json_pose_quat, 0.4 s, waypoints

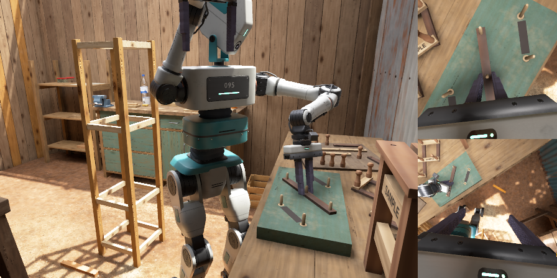R 405 -241 544, 0 0 -100, 0 -100 0, 128. L 483 106 58, 25 -6 -97, -23 -97 0, 25. Base. Camera 1126 -659 515, -83 48 -27, 50 87 -1
{"right": {"position": [0.405, -0.241, 0.544], "rotation": [0.000, -1.000, 0.000, 0.000], "gripper": 0.128}, "left": {"position": [0.483, 0.106, 0.058], "rotation": [0.016, 0.985, -0.112, 0.131], "gripper": 0.025}, "base": [0.000, 0.000, 0.000]}

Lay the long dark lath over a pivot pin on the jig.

{"left": {"position": [0.483, 0.106, 0.057], "rotation": [0.016, 0.984, -0.117, 0.130], "gripper": 0.036}}
